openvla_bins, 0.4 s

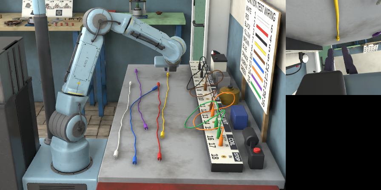R 131 -120 1725, 3 35 94, -100 0 3, 20. Base. Camera 597, -1 -93 -38

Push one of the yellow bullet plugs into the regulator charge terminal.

128 129 135 129 131 129 72 128 128 128
